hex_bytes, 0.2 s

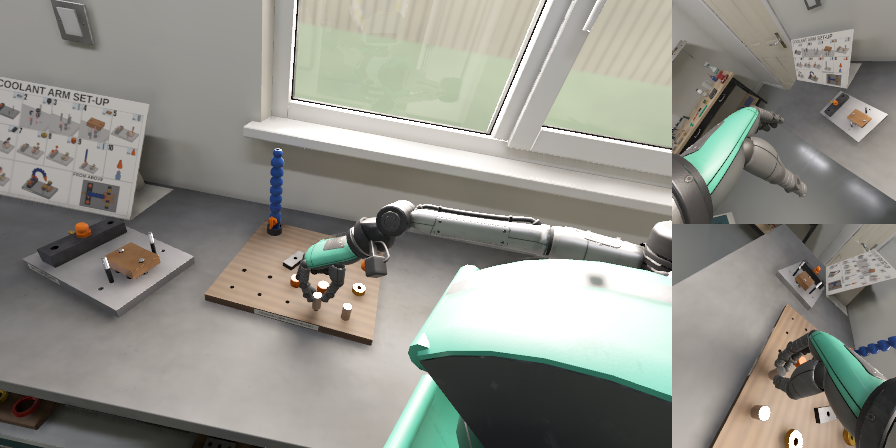R 28 427 415, 1 100 1, -98 1 22, 11, tips 15 34 124, 24 59 126, 6 61 125, -10 42 58, -22 41 52. L -357 -1 225, 0 100 0, 80 0 -60, 96, tips 15 12 123, 21 -106 124, 4 -106 125, -13 -107 122, -28 -104 102. Base. Head -53 26. Camera 487, 8 53 84, 99 -14 0

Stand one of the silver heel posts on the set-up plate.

8037FB6AA800800800FFF800800800800800800800800800800800800800800800800800800800800800000800800800800800800800800800800800800800800800800800800800800
